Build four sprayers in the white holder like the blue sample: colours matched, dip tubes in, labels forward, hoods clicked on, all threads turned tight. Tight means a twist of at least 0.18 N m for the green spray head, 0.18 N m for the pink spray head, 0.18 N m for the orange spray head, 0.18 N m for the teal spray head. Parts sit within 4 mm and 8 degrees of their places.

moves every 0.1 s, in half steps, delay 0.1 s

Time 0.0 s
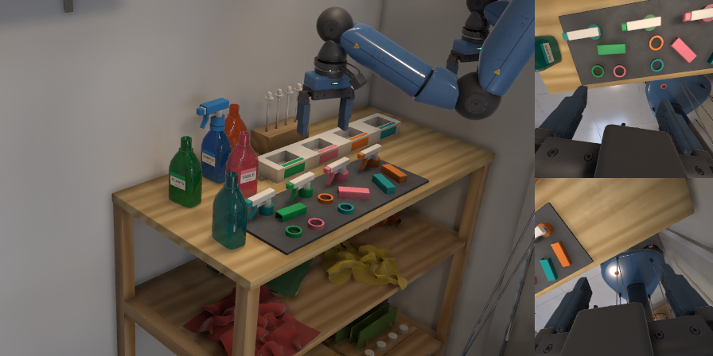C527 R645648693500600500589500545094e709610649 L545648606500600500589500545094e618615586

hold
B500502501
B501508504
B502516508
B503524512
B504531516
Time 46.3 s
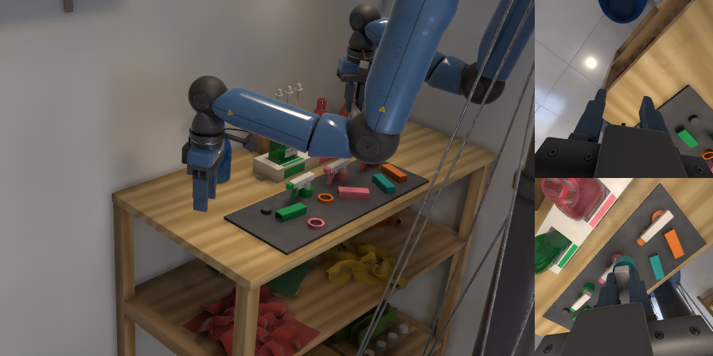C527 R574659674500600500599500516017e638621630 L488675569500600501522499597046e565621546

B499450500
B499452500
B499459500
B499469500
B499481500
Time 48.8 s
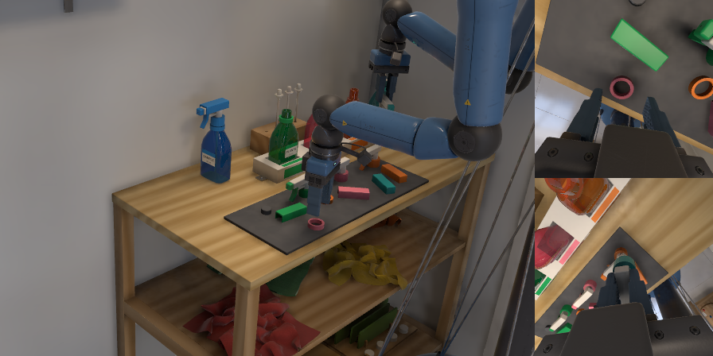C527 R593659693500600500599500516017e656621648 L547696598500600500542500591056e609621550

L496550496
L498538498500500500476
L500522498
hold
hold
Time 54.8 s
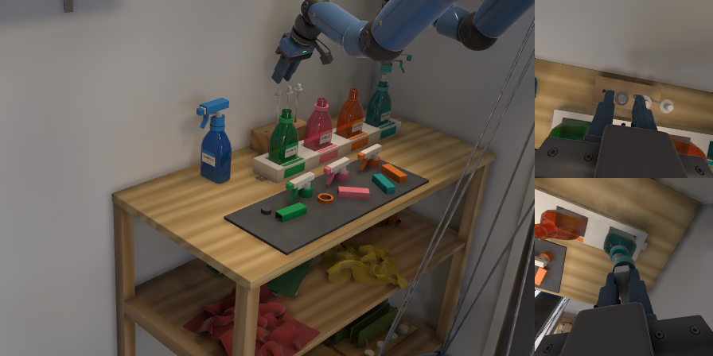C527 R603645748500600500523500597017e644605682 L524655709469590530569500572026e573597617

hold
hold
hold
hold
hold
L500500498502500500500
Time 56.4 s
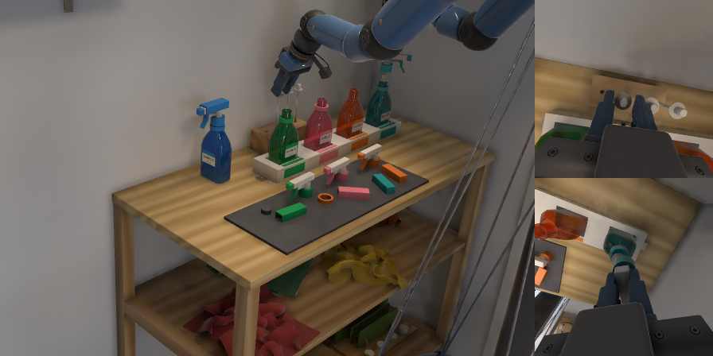C527 R603645748500600500523500597017e644605682 L524664708469590530569500572026e573597618

hold
L500500500
hold
hold
L500494500500500500497
L500464500
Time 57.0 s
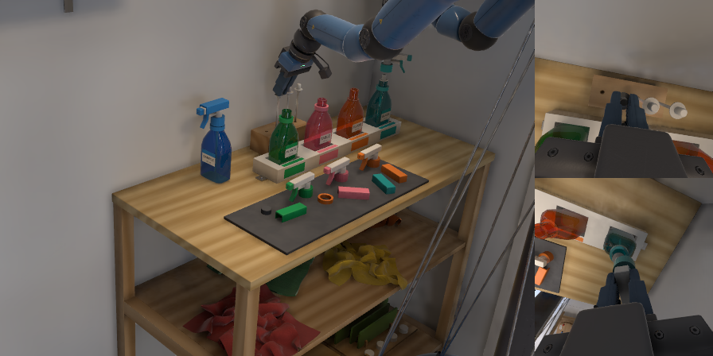C527 R603645748500600500523500597017e644605682 L524664708469590530569500572011e573597618

L502428500
L508398497
L519384491500500502500
L542384481
L567394471500500502500
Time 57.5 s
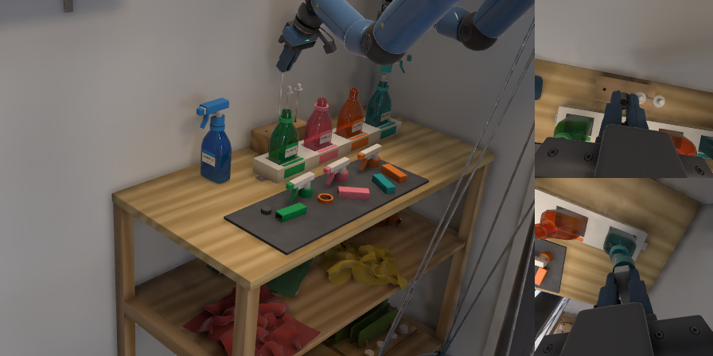C527 R603645748500600500523500597017e644605682 L529637706468590531569500572010e576600615

L585408465500502502500
L591420461
L587452463498500498500
L573482468496500496500
L542498481
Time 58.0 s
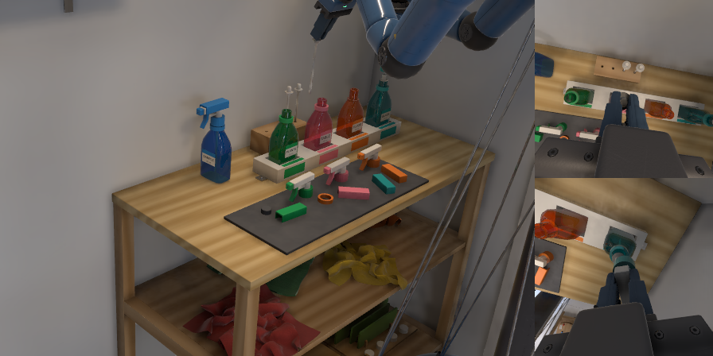C527 R603645748500600500523500597017e644605682 L551620697469590531570500572010e585606610

L512500495
hold
hold
L502516500
L502534500
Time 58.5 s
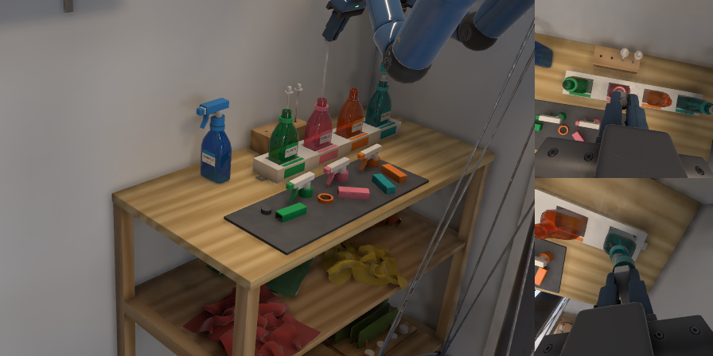C527 R603645748500600500523500597017e644605682 L552620696469590530570500572010e586606610

L502558500
L500578500
L500596498502500500500
L500604498
L500600498
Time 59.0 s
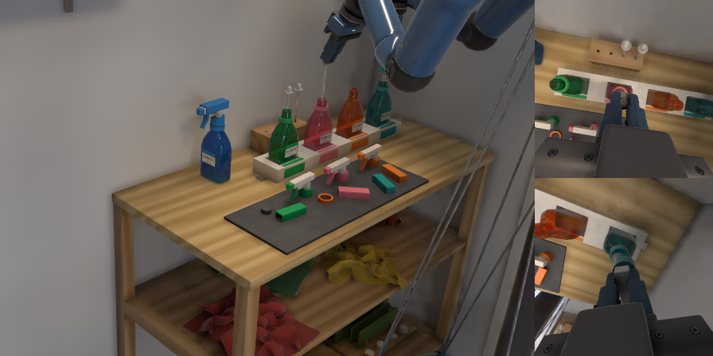C527 R603645748500600500523500597017e644605682 L553641696469590530570500572010e588611603

L500588500
L502568500
L502544500500502500509
L500522500
L500506498
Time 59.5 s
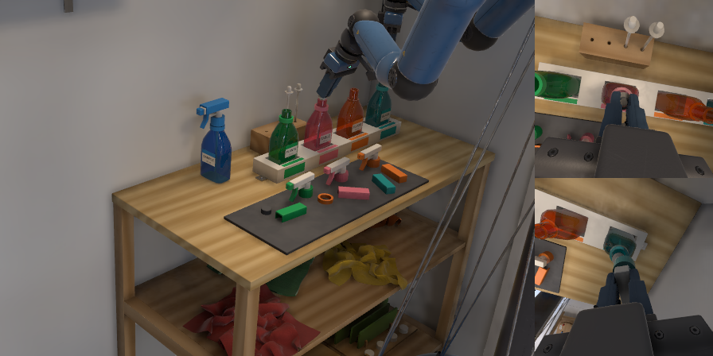C527 R603645748500600500523500597017e644605682 L553660696469590530570500571011e588612600

hold
hold
hold
L500496500
L502478496500506500500
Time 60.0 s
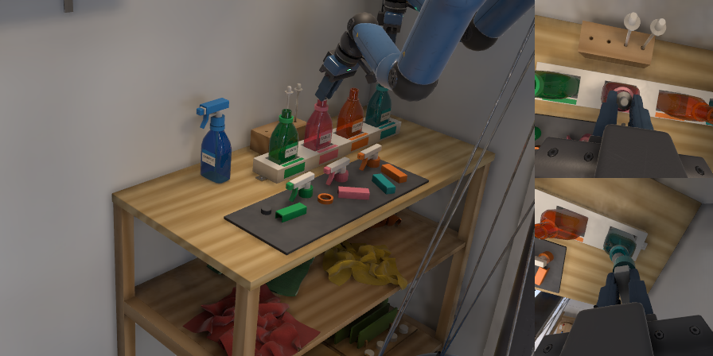C527 R603645748500600500523500597017e644605682 L553660696469590531571500571019e588612600

L507464489496518498500
L519486459489548493500
L532520428483580489520
L537550413477598490500
L535566411474606496500
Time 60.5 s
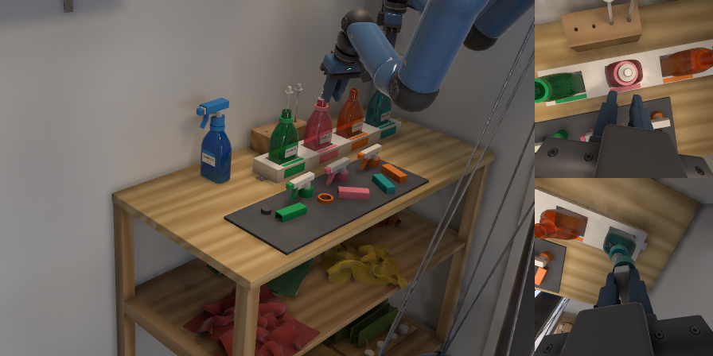C527 R603645748500600500523500597017e644605682 L559662683492595529597501524019e587617590

L531576410472610500500
L529580412471612506500
L524572426477600508500
L517560441483580509500
L507534464489546507500
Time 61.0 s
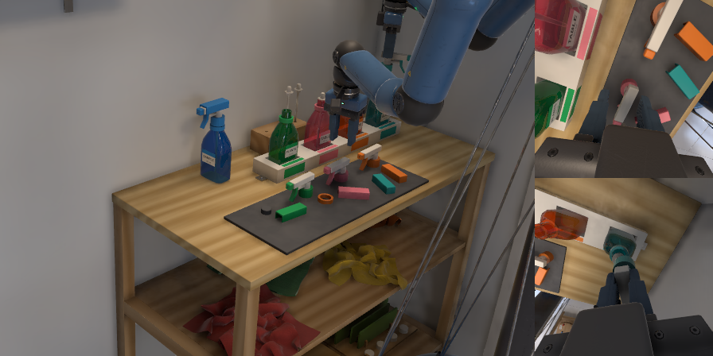C527 R603645748500600500523500597017e644605682 L566681661505600506576500435039e589619582

L501510488496516504500
hold
hold
hold
hold
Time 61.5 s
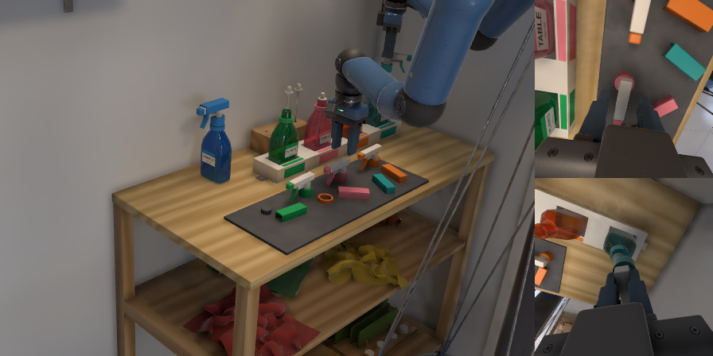C527 R603645748500600500523500597017e644605682 L566683660504600504571500430039e589619582

L502520498
L502542498
L502544498
L500536500500500502469
L500522500
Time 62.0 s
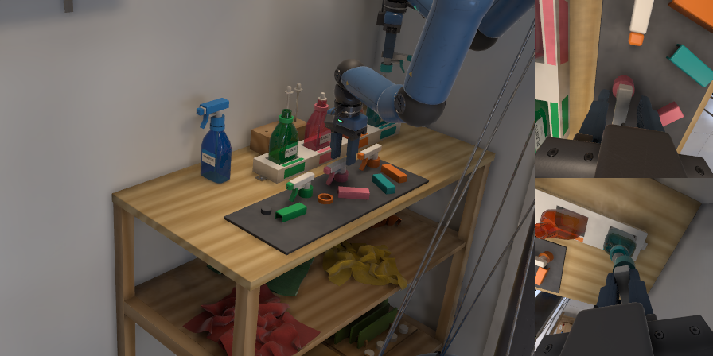C527 R603645748500600500523500597017e644605682 L566692660503600504571500430039e589619583

hold
hold
hold
hold
hold
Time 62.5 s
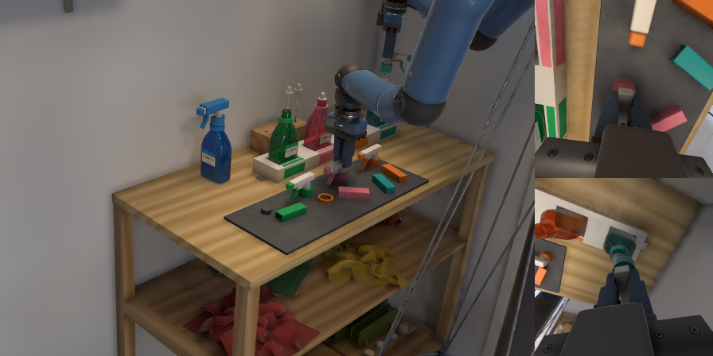C527 R603645748500600500523500597017e644605682 L566693660503600504571500430017e589619583

hold
L500494500500496500500
L500466502500482500500
L498436506500464500500
L490416521498432500500
L485406539498402500500
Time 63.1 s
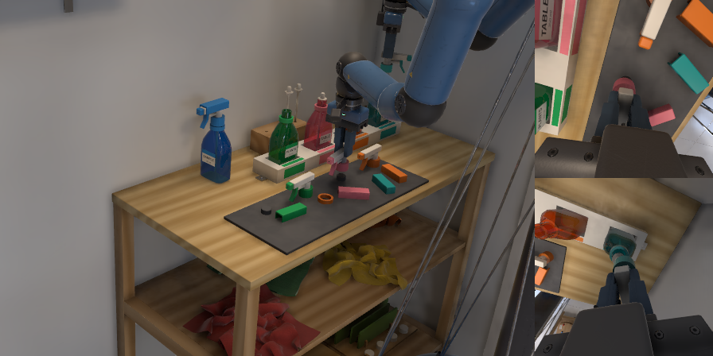C527 R603645748500600500523500597017e644605682 L565680662502600505589500454017e589619583

L480404551496392500500
L477408556496390500500
L475412562496388500500
L475416566498388498500
L472420570498388498500
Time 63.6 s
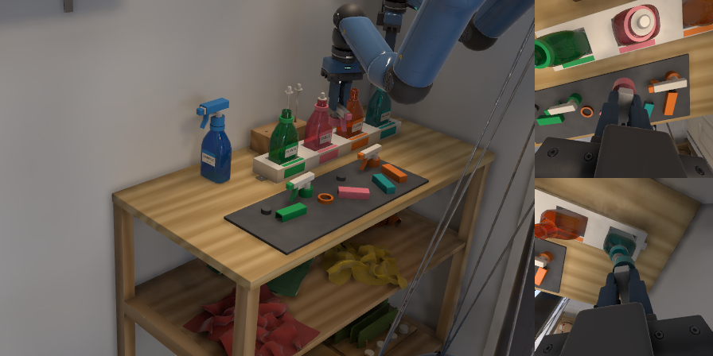C527 R603645748500600500523500597017e644605682 L558653680499600501578500563017e584611602

L470428572498390498500
L470452568500406498500
L475476558500426498500
L485492535500458500500
L495496512502486500500
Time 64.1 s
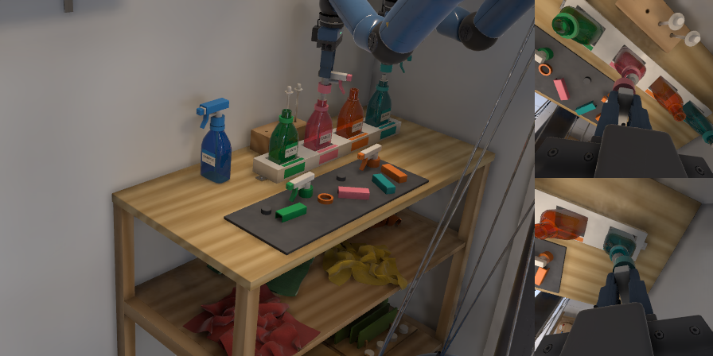C527 R603645748500600500523500597017e644605682 L552644694500600500523500597017e577597619

hold
hold
hold
hold
R497514492 L501518508
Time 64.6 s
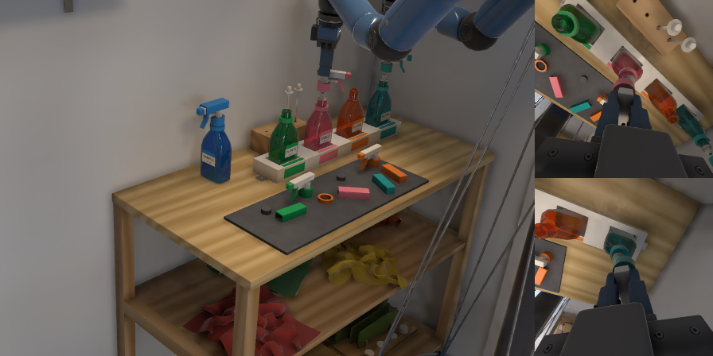C527 R603645748500600500523500597017e644605682 L552644694500600501522499597017e577597619

R493528485500498498500 L503534514498500500500
R495532488 L503534510
R498528494500500500500 L502526502
R500524498 L502524498
R500520500 L502522498
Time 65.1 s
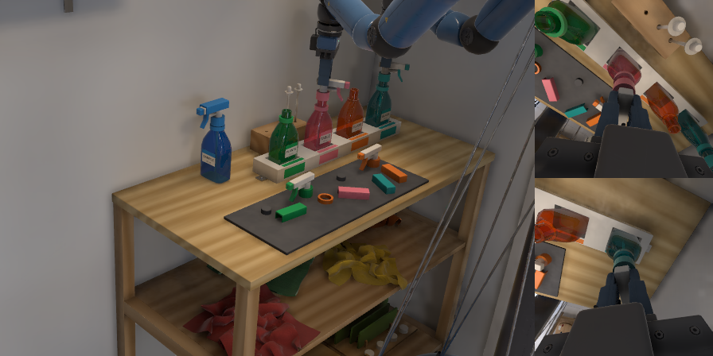C527 R602653746500600500522500598017e644607679 L553653696500600499522500597017e577596620

R500514500 L500514500
R500508500500502500500 L500508500500502500500
R500506500500512500500 L500506500500512500500
R500506500500528500500 L500506500500530500500
R500506500500562500500 L500506502500568500500
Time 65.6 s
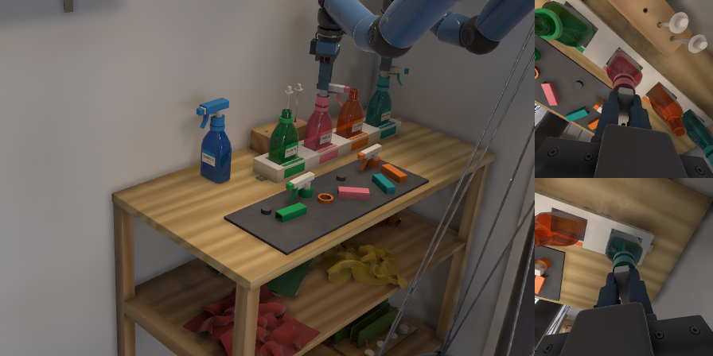C527 R602654746500600500538500593017e644607679 L553654696500600500539500592017e577596620

R500506500500594500500 L500506502500602500500
R500506500500608500500 L500506500500614500500
R500506500500610500500 L500506500500618500500
R500506500500610500500 L500506500500618498500
R500506500500610500500 L500506500500618498500
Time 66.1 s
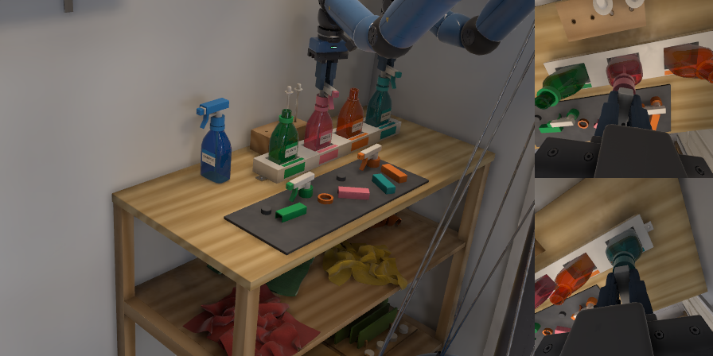C527 R602654746500600500598500518017e645607679 L553654696500600500599500510017e577596620

R500506500498612498500 L500506500500620498500
R500506500498612498500 L500506500500620500500
R500506498500610500500 L500506500500618500500
R500506498500610500500 L500504500500618498500
R500506498498612500500 L498504498500618498500
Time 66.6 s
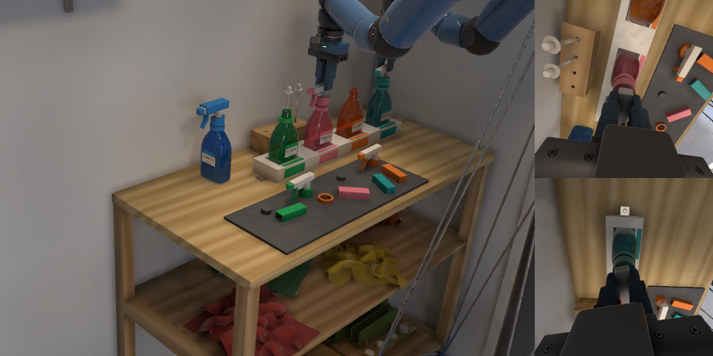C527 R602654746500600501565501424017e645607679 L553654696500600500553500415017e578596620

R500506498498612500500 L498504500500618500500
R500504498498610500500 L500504500498618500500
R498504498498610500500 L500504500498620500500
R498504498498610500500 L500504498500620500500
R498504498498608500500 L500504498500616500500
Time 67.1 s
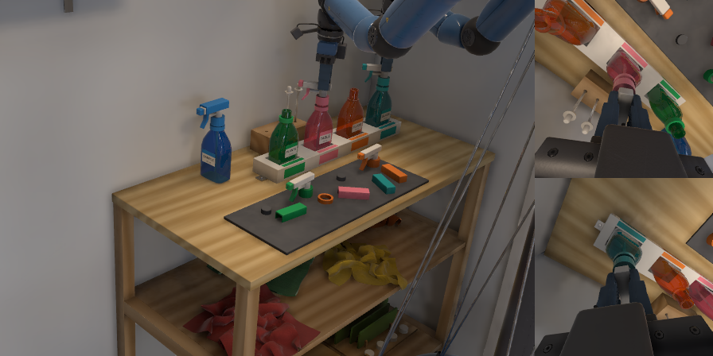C527 R602654746500600501478501402017e645607679 L553655696500600500457500410017e578596620

R500504500498596500500 L498504498498602500500
R500504500498578500512 L498504500498582500512
R500504500498544500500 L500504500498548500500
R498504498498516500500
hold
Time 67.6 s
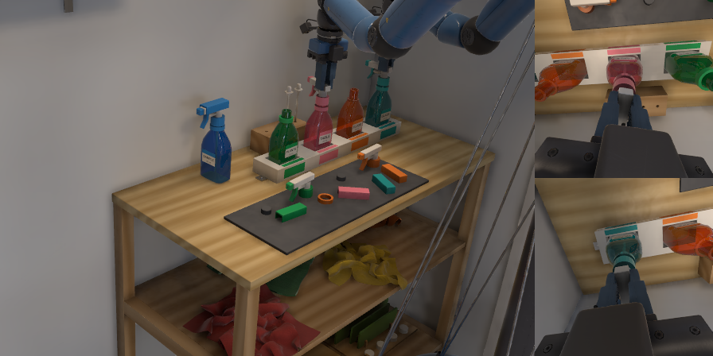C527 R602655745501600500429500430027e644607679 L553655696500600500413500450017e577596620

hold
hold
R502494500500498500513 L500494498500498500513
R502478500500486500500 L500478498500488500500
R500464500500468500500 L500464498500470500500
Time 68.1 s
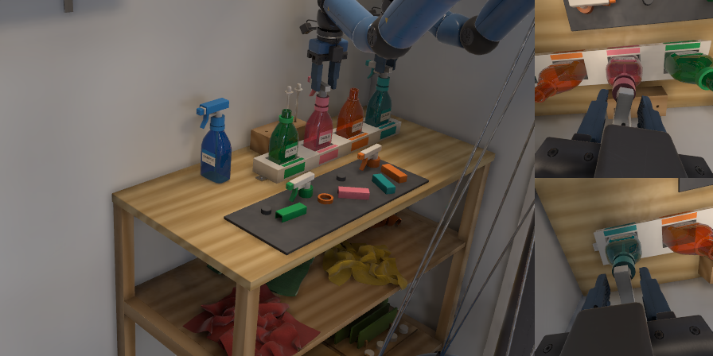C527 R602653746501600500432500427042e644607680 L553653696500600500415500447042e577596620

R500472498500434502500 L500472500500434500500
R500490498500402502500 L500492500500400500500
R500502500500388500500 L500500500500386500500
R500502500500384500500 L500500500500384502500
R500500500500384500500 L500500500500384500500
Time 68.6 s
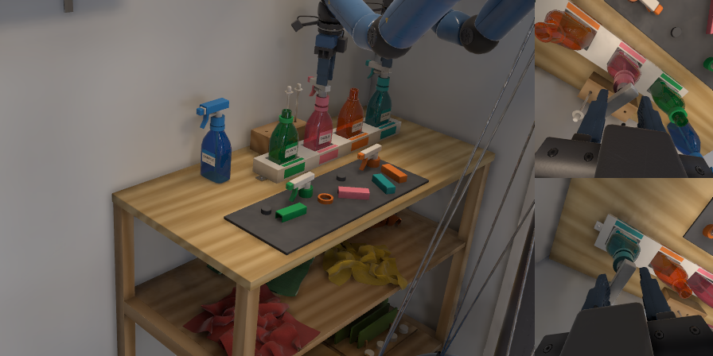C527 R602650746500600500513500401042e644607680 L553650696500600500487500401042e577596620

R500500500500384500500 L500500500500384500500
R500500500500384500500 L500500498500384500500
R500500498500382500500 L502500498500384500500
R500500498500382500500 L500500500500384500500
R500500500500384500500 L500500500500384500500
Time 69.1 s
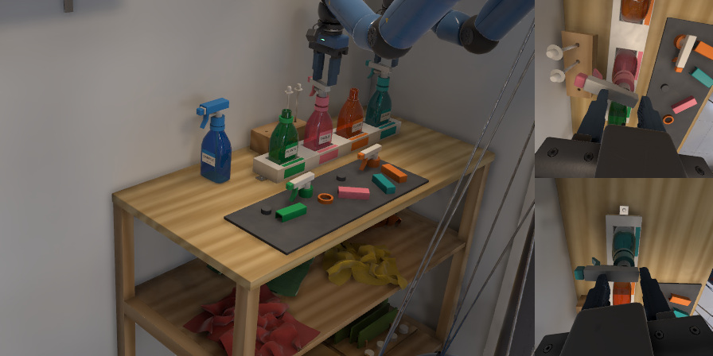C527 R602650746500600500595500467042e644607680 L553650696500600500583500444042e577596620

R500500500500390500500 L500500500500388500500
R502498500500402500500 L500500500500402500500
R502498500498440500500 L500500500500440500500
R500500500498478500500 L500500498500478500500
hold
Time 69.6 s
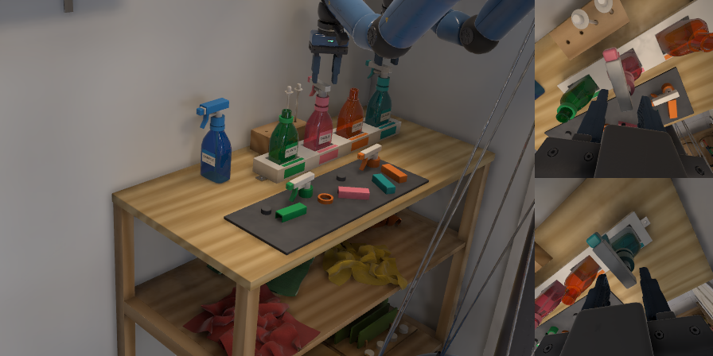C527 R602650746500600499593500536042e644607680 L553650696500600500599500511042e577596620

hold
hold
hold
R502498498
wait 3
R500516498 L500516500
